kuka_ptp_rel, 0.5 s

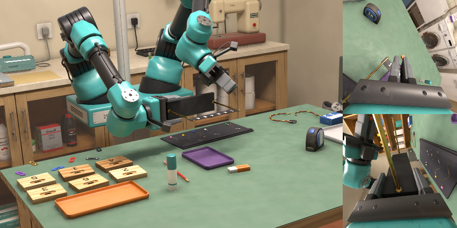R joints 9 59 68 66 88 143, 699 -140 931, -7 100 -1, 0 -1 -100, 60. L joints -23 56 68 96 -45 125, 810 -8 1001, 78 25 -57, 56 -68 47, 7. Camera 2222 -937 1401, -86 44 -27, 47 88 -5

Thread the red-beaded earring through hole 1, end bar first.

R: GRIP(49.9)
L: PTP_REL {A1 1.50, A2 1.14, A3 -0.84, A4 4.96, A5 3.25, A6 -19.20}
L: GRIP(4.8)
